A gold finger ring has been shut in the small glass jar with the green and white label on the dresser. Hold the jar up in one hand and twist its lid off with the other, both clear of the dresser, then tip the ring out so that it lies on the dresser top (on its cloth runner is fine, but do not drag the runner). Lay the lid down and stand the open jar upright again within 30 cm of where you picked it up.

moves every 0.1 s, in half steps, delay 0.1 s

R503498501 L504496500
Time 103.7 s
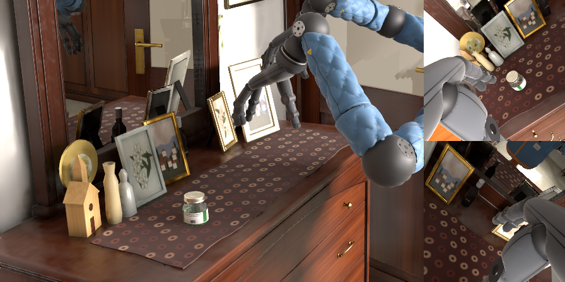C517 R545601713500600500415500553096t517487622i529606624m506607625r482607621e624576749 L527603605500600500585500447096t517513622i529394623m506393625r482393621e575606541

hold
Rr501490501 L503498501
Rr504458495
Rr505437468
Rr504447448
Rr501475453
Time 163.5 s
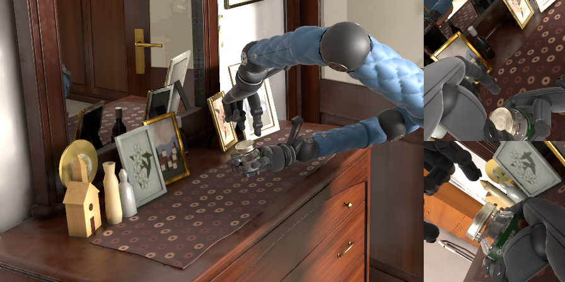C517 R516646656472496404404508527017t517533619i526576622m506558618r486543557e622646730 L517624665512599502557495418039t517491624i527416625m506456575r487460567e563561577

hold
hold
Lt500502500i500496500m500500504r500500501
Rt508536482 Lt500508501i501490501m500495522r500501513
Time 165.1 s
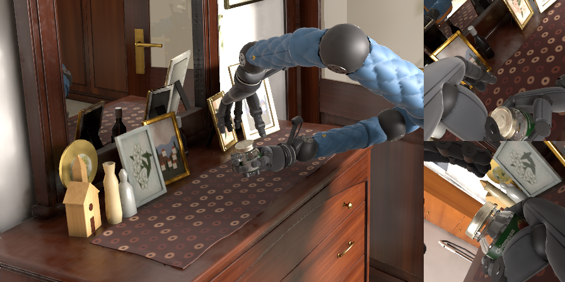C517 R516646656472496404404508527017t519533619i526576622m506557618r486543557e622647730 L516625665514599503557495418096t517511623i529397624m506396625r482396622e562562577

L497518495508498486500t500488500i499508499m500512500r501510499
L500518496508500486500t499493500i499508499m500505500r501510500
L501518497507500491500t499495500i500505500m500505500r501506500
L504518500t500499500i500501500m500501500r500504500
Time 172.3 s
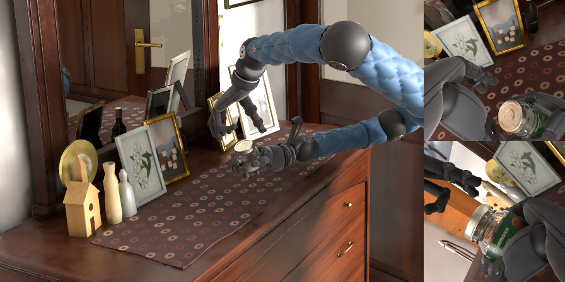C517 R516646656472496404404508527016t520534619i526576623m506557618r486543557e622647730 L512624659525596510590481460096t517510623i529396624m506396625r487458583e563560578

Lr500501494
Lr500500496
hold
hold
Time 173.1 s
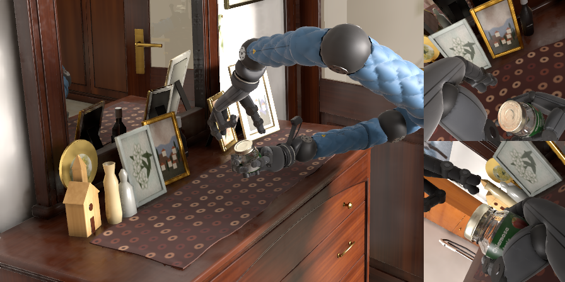C517 R516646656473496404404508526016t520534619i526576623m506557618r486543557e622647729 L512624659524596511588483456094t517507623i529398625m506396625r487460567e562562575

R507496500500490500500 L503500498524564514500i499508499m500511500
R507496500501488502500 L503500498526570517500t501484499i500505500r500499499
R506496503501488502500e493494488 L503502498526570517500t500499500i500504500
R506494503498488501500 L503502498526570517500t500502500
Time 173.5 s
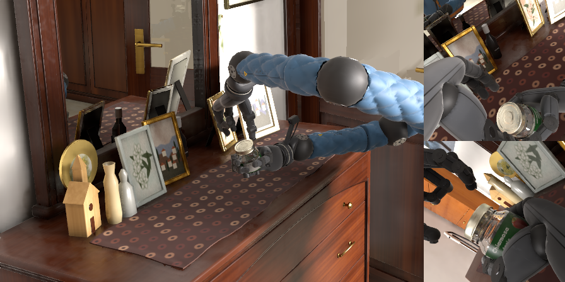C517 R517646656481497402402508519016t520534619i526576623m506557618r486543557e622649726 L512625659520596517557502418062t517490624i527412625m506412625r487460567e559577566

R505494501498488501500 L503504498526572517500
R507496500500488500500e489484490 L503506498526572517500t500504500r500500501
R505494501500488500500 L503508498525568515500
R506494503501490502500 L504506500524562514500
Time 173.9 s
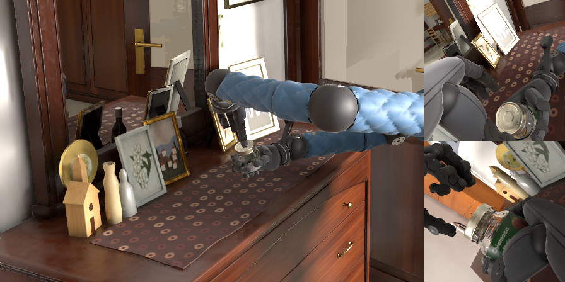C517 R517646656489496401401507511016t520534619i526576623m506557618r486543557e621647724 L512626658520595524513522403062t517491624i527413625m506414625r487459566e554588568

R507496500500492500500 L504504500518546510500
Re497500483 L504502500511530507500
R505496501 L504500500505514504500
hold
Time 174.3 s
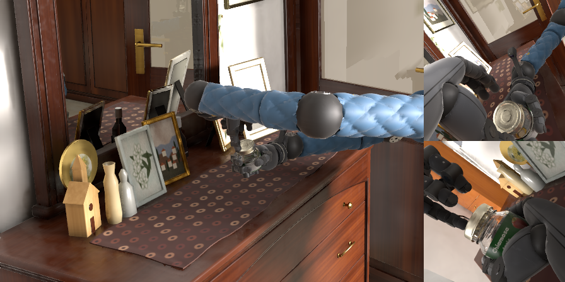C517 R518646656496496400400507504016t520534619i526576623m506557618r486543557e620645722 L512628658523592531470537412063t517493624i527413625m506414625r487459567e549593575

Rt507535482 L503496501
hold
hold
hold
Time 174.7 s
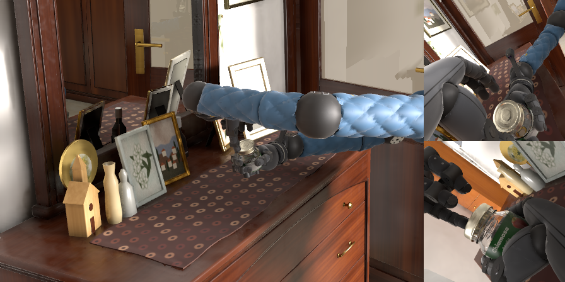C517 R518646656496496400400508504016t521533619i526576623m506557618r486543557e620646722 L512628658523592531469537413063t517493624i527413625m506414625r487459567e549593576

L504500502t500497500i500502500m500502500
L505504504500502500500t500487499i500507500m500506499r500500498
L508508505t500494500i500503500m500503500r500500499
L509512507499500498500t500502500i500499500m500499500
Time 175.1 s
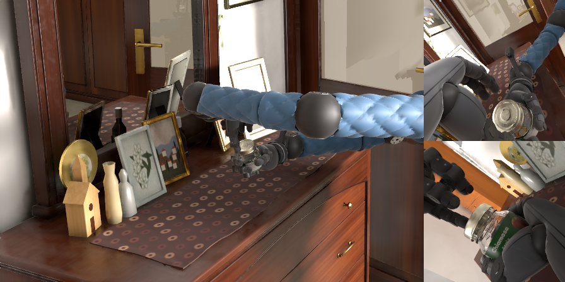C517 R518646656496496400400508504016t521533619i526576623m506556618r486543557e620646722 L512629659523592531468537413057t517489624i527416625m506416624r487459567e549593576

L509516507i500497500r500500501
L510518508m500498500
L509516507
L509512507
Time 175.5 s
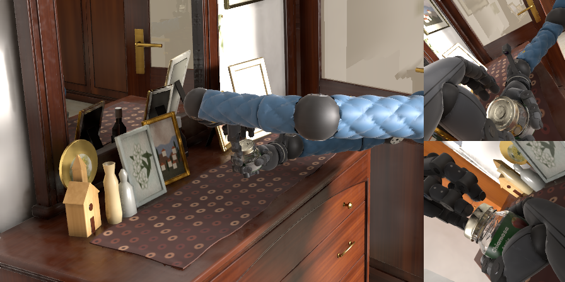C517 R518646656496496400400508504016t521533619i526576623m506556618r486543557e620646722 L513633660524592530469537413059t517490624i527415625m506415624r487459567e549594577

L508508505
hold
L503498501
Lt500497500i500503500m500503500
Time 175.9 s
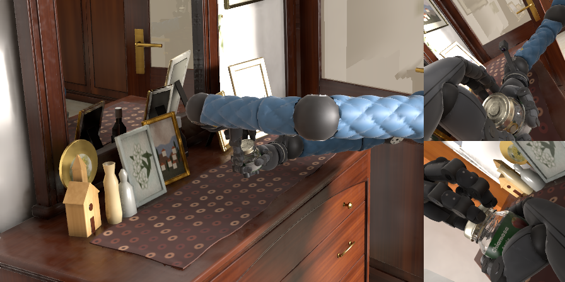C517 R518646656496496400400508504016t521533619i526576623m506556618r486543557e620646722 L514635661524592530469537413059t517491624i527415625m506415624r487459567e549594577

Lt500494500i500505500m500505500
Lm500505500
Li500505500m500505500
Lt500496500i500505500m500505500
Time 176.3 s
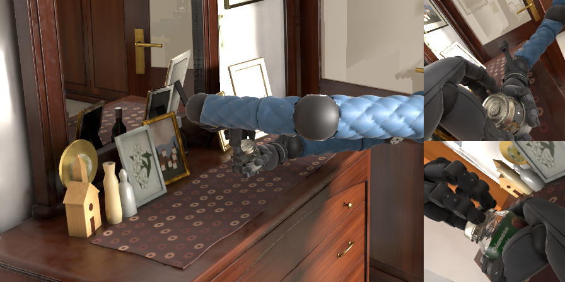C517 R518646656496496400400508504016t521533619i526576623m506556618r486543557e620646722 L514635661524592530469537413051t517487624i527419625m506419624r487459567e549594577

Lt500496500i500501500m500505500
Lt500496500i500499500m500505500
Lt501491499i500505499m500504499
Lt503469492i499518497m500514495r500500497
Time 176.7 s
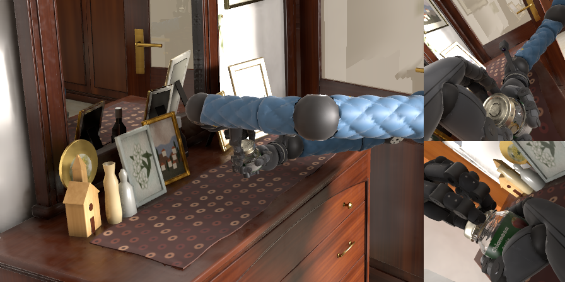C517 R518646656496496400400508504016t521533619i526576623m506556618r486543557e620646722 L514635661524592530468537413046t517484624i526421625m506423625r487459567e549594577

Lt505451479i498527493m500524490
R505496501501500502500 Lt507447475i498529492m500527489r500500497
Lt507447474i497531491m500529489r500500497
Lm500529488r500500497
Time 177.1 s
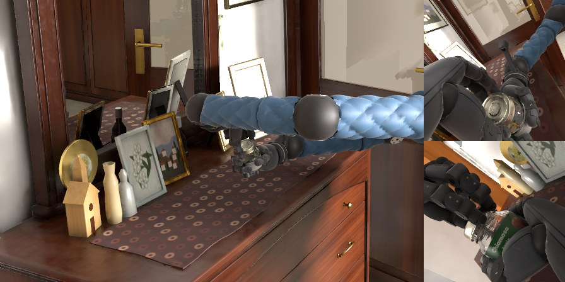C517 R518646656496496400400507504016t521533619i526576623m506556618r486543557e620646722 L514635661524592530468537413041t516481623i526422624m506424624r487459564e549594577

R504496500 Lt507452479i498528492m500526490r500500497
Lt506458484i498525494m500523492r500500497
Rt503527488i499486499m500498499 Lt508451478i498529492m500527490
Rt501510497i500495500m500499500 Lr500499497
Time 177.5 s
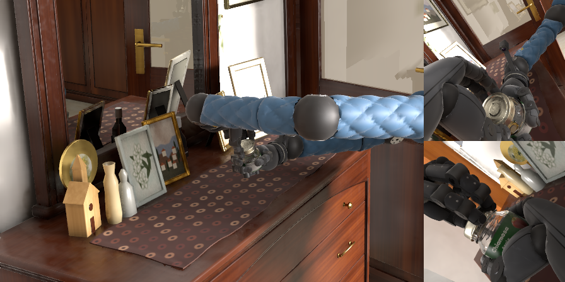C517 R518646656496496400400507504016t521533619i526576623m506556618r486543557e620646722 L514635661524592530469537413041t515481623i526423624m506424624r487459560e549594577

Rt500499500i500501500m500501500 Lt507457483i498525494m500523492
Rm500501500 Lt506461486i498523495m500521493r500499498
Rt501500500i500501500m500502500 Lr500499498
Rt501500500i500501500m500502500 Lr500499499
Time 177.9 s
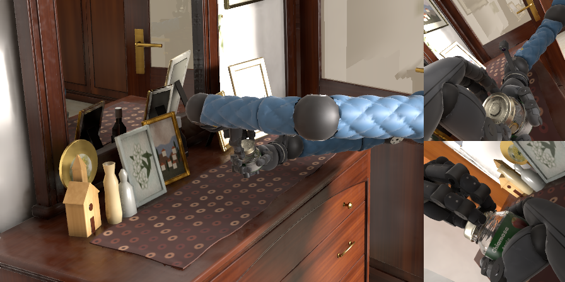C517 R518646656496496400400507504022t520530620i526579623m506558618r486543557e620646722 L514635661524592530469537413041t517481623i526423624m506424624r487458557e549594577

Rt500493501i500505501m500509502r500499502
R504496500500500500500t498485503i501510501m500520505r500500504
Rt496482503i501511501m500518505r500499506
Rt497489502i501509501m500513504r500496507
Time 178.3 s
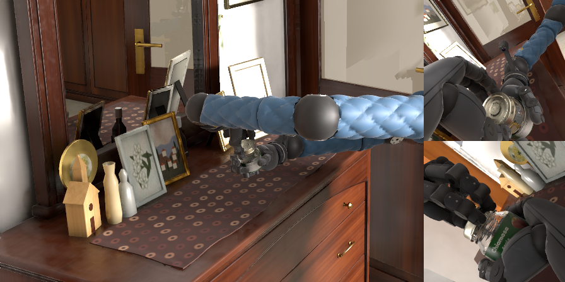C517 R518646656496496400400507504030t521526620i527582623m506563619r486543558e620646722 L514635661524592530468537413041t517481623i526422625m506424624r486457556e549594577

Rt498496501r500497508
Rr500498508
Rm500501500r500501506
Ri500498500m500501500r500501504 L505496504497500502500
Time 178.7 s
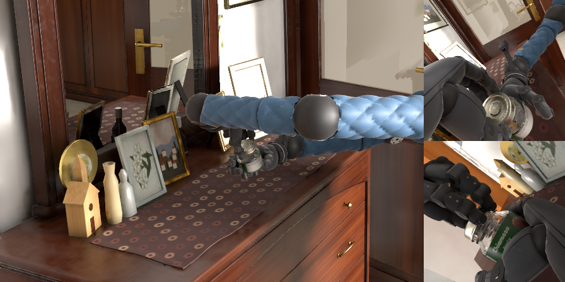C517 R518646656496496400400507504058t517513623i528593625m506580624r487539568e620646722 L514635661524592530469537413041t517481623i526422625m506424624r486457556e549594577

Ri500497500r500501501 L506496506491502505500
Ri500497500r500500499 L508494509486502508500e498476520
Ri500497500r500500496 L510494513478502510500
Rr500500496 L512494516475502513500
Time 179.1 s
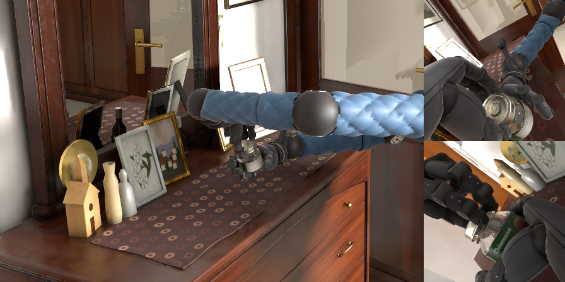C517 R518646656496496400400507504057t517513623i528592625m506581624r487540571e620646722 L514635662522594526467532411041t517481623i526422625m506424624r486457556e548592578

R505496501i500498500 L514496515473502514500
L511496514476502514500
Ri500498500 L511496514478502513500
L509496511482502508500
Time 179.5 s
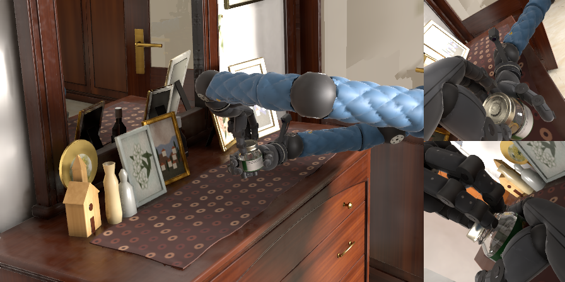C517 R518646656496496400400507504056t517513623i527589625m506581624r487540567e620646722 L516635664512599506463510408041t517481623i526422625m506424624r486457556e548584584

L506496506490502506500
L505498501495500503500
Ri500500501
hold
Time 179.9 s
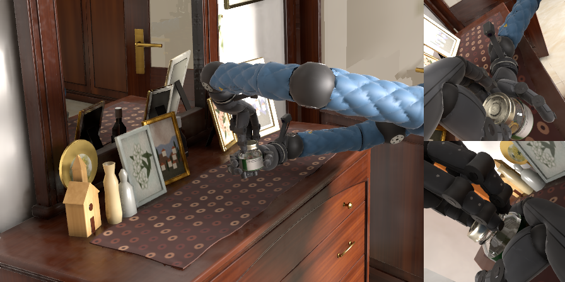C517 R518646656496496400400507504055t517513623i527588625m506581624r487540567e620646722 L516635665507600496462499407041t517481623i526422625m506424624r486457556e548581587

Ri500501500
hold
hold
Rt500504500i500502500m500496501
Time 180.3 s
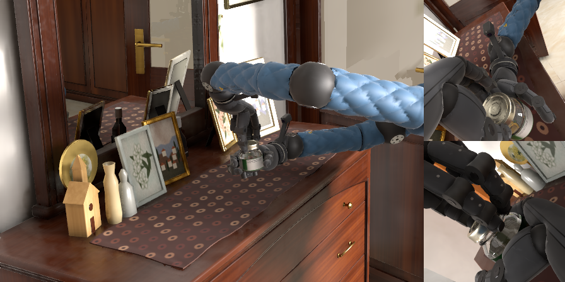C517 R518646656496496400400507504055t517513623i527588625m506581624r487540567e620646722 L517635666507600496462499407041t517481623i526422625m506424624r486457556e548581587

hold
Rt500504500m500495500
Rt500504500m500495500 L503496501
Ri500501500m500494500
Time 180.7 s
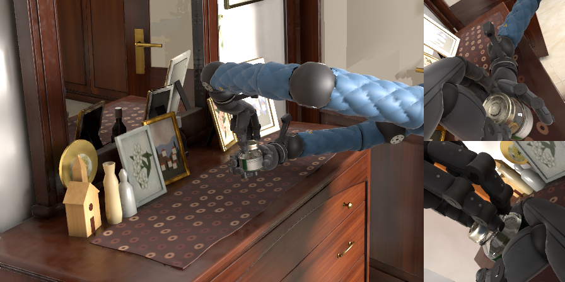C517 R518646656496496400400507504051t517516623i528590625m506577625r487540567e620646722 L517635666507600496462499407041t517481623i526422625m506424624r486457556e548581587

Rt500503500m500495500
Rt500503500m500495500
Ri500501500m500494500
Rt500503500m500495500
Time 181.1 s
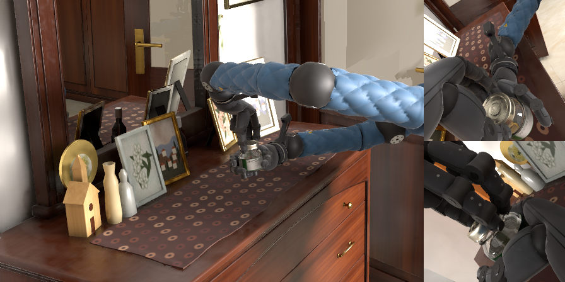C517 R518646656496496400400507504045t517520623i528591625m506570625r487540567e620646722 L516635666507600496462499407041t517481623i526422625m506424624r486457556e548581588

Rm500494500
Rt499503500i500501500m500494500
Rm500494500
Rt500507498i500496500m500496498r500500499
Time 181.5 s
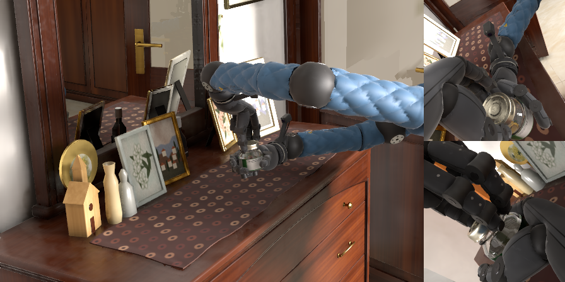C517 R518646656496496400400507504039t517522624i528592625m506564625r487540567e620646722 L516635666507600496462499407041t517481623i526422625m506424624r486457556e548581588

Rt503529490i499484500m500487493r500500497
Rt506545479i498474498m500480488
Rt504534486i499482499m500484492r500500497
Rt503531486i499488499m500486494r500500497 Lt505455481i498526493m500524491
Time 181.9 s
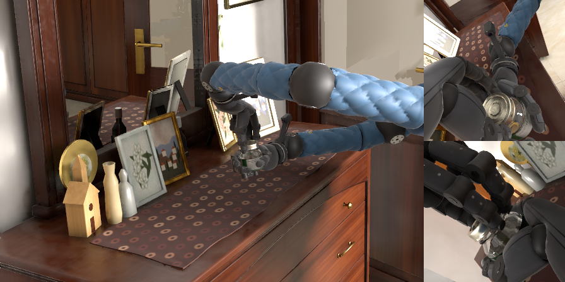C517 R518646656496496400400507504019t518533620i527580625m506557621r487540565e620646722 L516635666507600496462499407041t517481623i526422625m506424624r486457556e548581588

Rt504535483i499489499m500486494r500500497 Lt506451478i498529492m500526490
Rt505540478i499486499m500484493r500500497 Lt507447473i497532490m500529488
Ri499487499r500500497
Rm500485494
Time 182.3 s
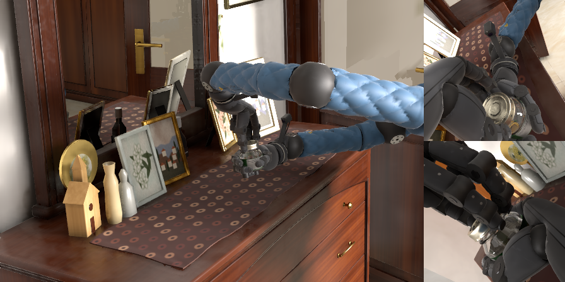C517 R518646656496496400400507504016t518532620i526576624m506554619r487540561e620646722 L516635666507600496462499407041t517481623i526423625m506425624r486457556e548581588

Rm500486494r500501497
hold
L504496500498490501500
Ri500489499m500487495r500501499 L506496499498478501500
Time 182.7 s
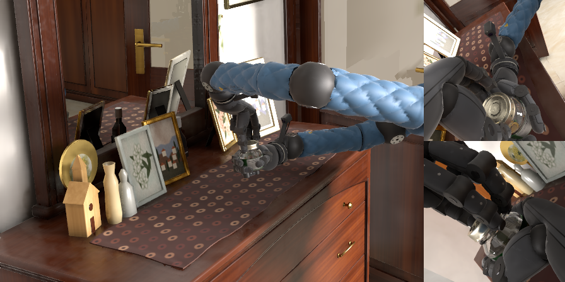C517 R518646656496496400400507504016t518532620i526575624m506554619r487541558e620646722 L516635666507600496463499407040t517480623i526422625m506424624r486457556e548581587

L506496499498472501500
L504496500500468500500
Rt504537482i500492499m500488495r500501499 L504496500499466503500
Rt503532486i500495500m500491497 L503498498499468503500t515447474i498530491
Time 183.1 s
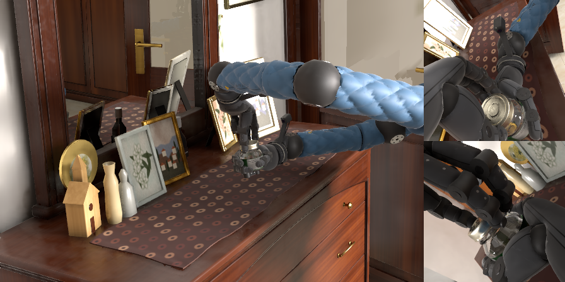C517 R518646656497496400400507503016t518532620i526575624m506555620r487542557e620645721 L517635666508600497481498402040t510480623i526424624m506424625r486457556e550579583

Ri500496500 L504496500500480500500
Rt503528490i501499501m500493499
Rt503528489i501497500m500492498 Lt519447474
Rt503529489i501496500
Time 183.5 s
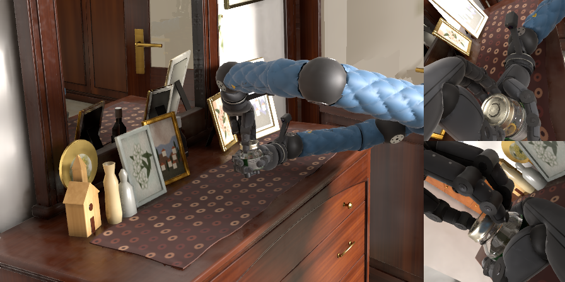C517 R519646656498496400400507502018t517531620i526576624m506556621r486543557e620645721 L517635665508600498495498400039t508480622i526424624m506425624r486457556e552577580

Rt504536483i500490499m500487494 L504496500498496501500
Rt505540480i500488499m500484492 L507498500498488501500t519447473
Rt506541478i500486499m500483492 L507498500500478500500
Rt506540479i500489499m500485493 L509496499502470499500
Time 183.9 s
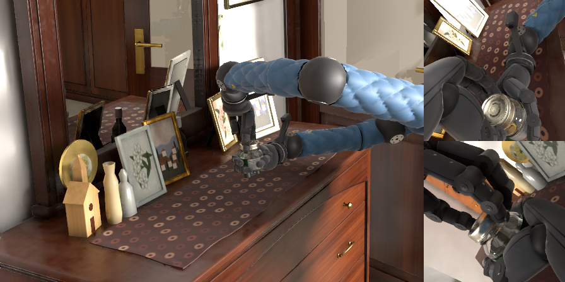C517 R519646656498496400400507502017t516532620i526575624m506556621r486543556e620645721 L517635666508600498497498400039t509480623i526423625m506425624r486457556e552577580

Ri500490499m500486494 L510496501502468499500t520447472i497531490
L515498503502470499500i497532490m500525489
Ri500493499m500488496 L519498505502472499500t518448472m500521491
L519496505500482500500t512449475i497531491m500521491
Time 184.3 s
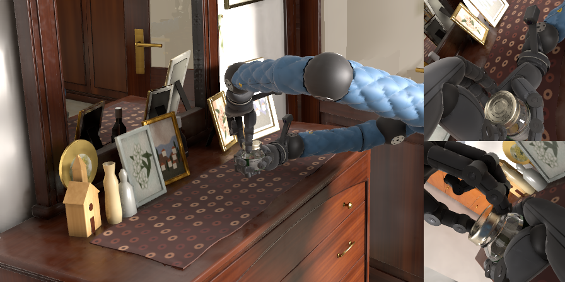C517 R519646656497496400400506503016t514531620i526572624m506554620r486543556e620646722 L517635665508600501518499402035t511479622i526423625m506431623r486457556e555574576

Rt509543478i499490499m500484492
hold
Lt516454477
L518498503501500497500t513465486i498523494m500516493
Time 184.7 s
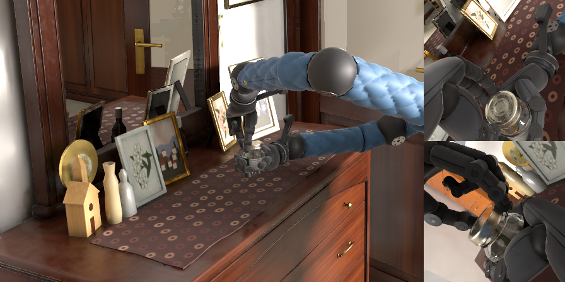C517 R519646656495496400400505505015t514530620i526570624m506553619r486543557e621647722 L517635665507600502525500403029t505473621i526424625m506432623r486457556e556572576

L513498502t506488498i499508499m500506499
L510498501t502501500i500499500m500499500
L508496502t502502500i500498500m500499500
L507496500t502502500i500498500m500499499
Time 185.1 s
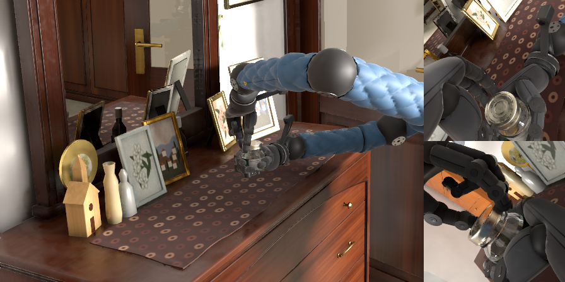C517 R519646656494496400400505505015t515530620i526570624m506553619r486543556e621647722 L517635665507600502526500403031t502474621i526423625m506430624r486457556e556573576

L507492500t502502500i500499500m500499499
L507486500t504506501i500496500m500496500r500501502
L507472500t510515502i501490499m500489500r500501505
L505462501t511520502i502484499m500483500r500503506
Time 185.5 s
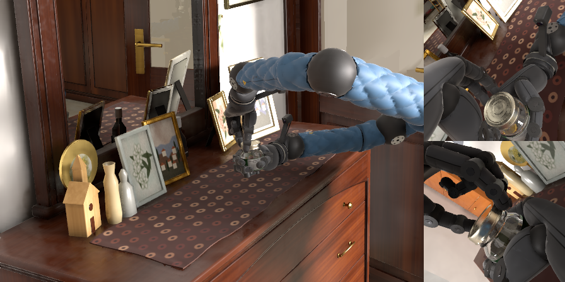C517 R518646656495496400400506505015t515530620i526571624m506553619r486543556e620646722 L517634665508600502526500403040t504478621i527419625m506425623r486457557e556572576

L503456501498500501500t510513502i501491500m500484500r500502506
Rt506538482i500493499m500489495 L500456500t505504501i500499500m500495501r500501505
Rt505532487i500497500m500492497r500501499 L500470500i500505501m500503501r500500504
Rt504529489i500498501m500493498 L503488501i499505500
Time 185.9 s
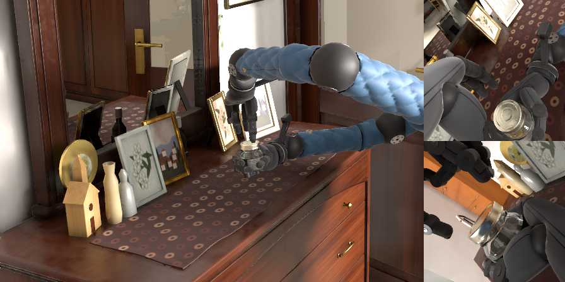C517 R518646656496496400400507504015t516530620i526572624m506553619r486543556e620646722 L516626665508600501526499403071t516495623i528407625m506408624r487460564e557570576

Li500505500
Lt500499500
Ri500493499r500499501
Lt500501501i500498501m500506499
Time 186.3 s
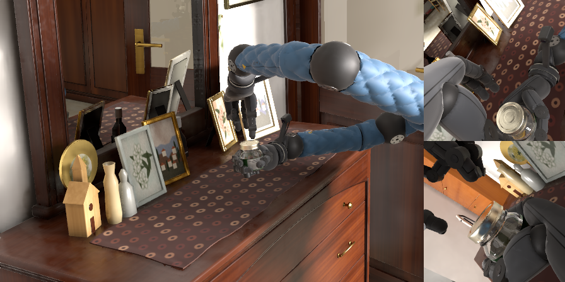C517 R518646656496496400400507504018t516530620i526576625m506554620r486544556e620646722 L516625665508600501526499403064t516493623i527413625m506413625r487460566e557569576

Lt500508501i501491501m500522490
Lt500515500i501485500m500535473
Lt501517498i502485498m500535461
Rt502528490i500495500m500491496 Lm500521462
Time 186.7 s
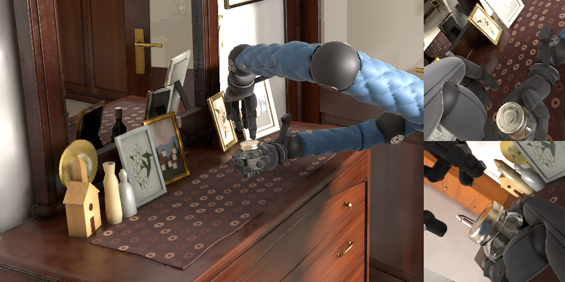C517 R518646656496496400400507504017t516530620i526574624m506554620r486543556e620646722 L516625665508600501526499403064t516498624i528407626m506428619r487460566e557569576

hold
hold
Lm500500497
Lt499498500i499507501
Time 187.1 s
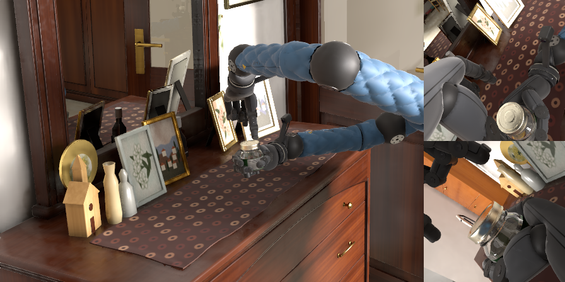C517 R518646656496496400400507504018t516530620i526574624m506554619r486543556e620646722 L516625665508600501526499403070t517512622i529395624m506456576r487460566e557569576

L503496498503496498500t500493501i499513501m500500499
R503496501500502500500 L503496494506490494500t500489501i499515501
R503494501500504500500 L503494489511480491500t500486501i499513500
R503496501500506500500e500498507 L504494486515472486500t500486500i500506500
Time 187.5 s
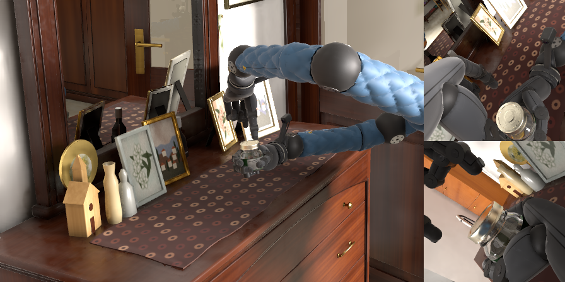C517 R518646656496496400400507504018t516530620i526574624m506554619r486543556e620646722 L516625665510599504529501404057t517506623i528407625m506456575r487460566e558570574

R504496500501506502500e501502506 L505494481519466482500t500493500i500506500
R503496501501508502500 L506496478523462480500t500493500
R503496501500508500500 L505498476523458480500t500486500i499514500m500500499r500500499
R503496501500508500500 L506500478523458480500t500498500i500501500m500499500r500500501
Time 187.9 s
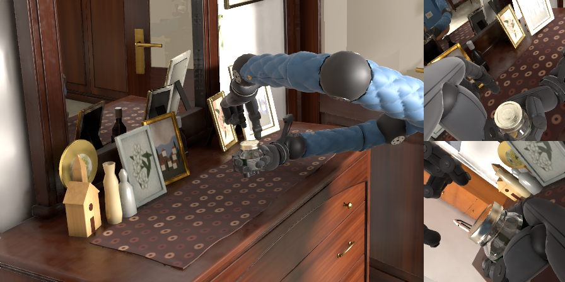C517 R518646656491496401401507509018t516530620i526574624m506554619r486543556e621647724 L517624661519596522553508415041t517493623i527416625m506456575r487460566e561573565

R503496501500508500500 L507502480523458480500t500490499i499510499m500500499r500499500e525506464
R503496501500508500500 L508504482523460480500t500504500i501495500m500500501r500500501e526500469
R501496502500508500500 L508506482523460480500
R503496501500508500500t501528490i500494500 L509508483523458480500
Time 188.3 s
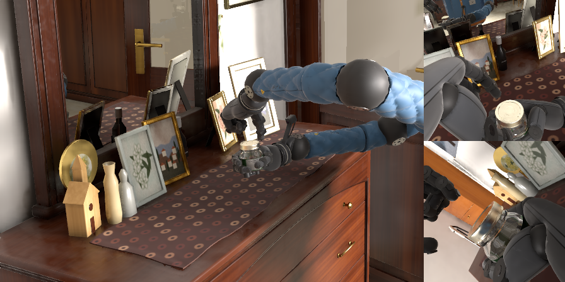C517 R517646656485496401401507515018t516530620i526574624m506554619r486543556e622648725 L517625657523586545578511438028t517484623i526424625m506456575r487460566e567575556

R503496501500508500500 L510510485523458480500t500503500
R503494501500508500500 L510512489522458478500i500499500
R501496502500508500500 L510516489522460478500
R501496502501508502500 L509516492523460480500e515414580
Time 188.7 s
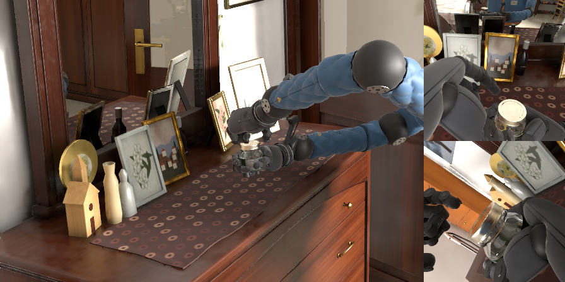C517 R516646656479496402403508521018t515530620i526575625m506554619r486543556e622648727 L518627655519573566594505468036t517490624i527418625m506456575r487460567e574563557

R501496502502510499500 L508518493524458479500
R503496501502508499500 L504518495523458480500e493464562
R503496501500506500500 L505518497519462482500e485486546
R502498499500506500500 L507518500517468485500
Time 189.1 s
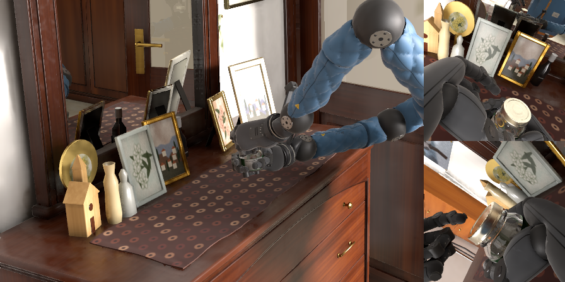C517 R516646657473496404404507527018t515530620i526575625m506554619r486543556e622646730 L519631654506557582600492498037t517490623i527418625m506456575r487460567e576549573

L505512501512478488500
R503494501500502500500 L505506504508486493500
hold
hold
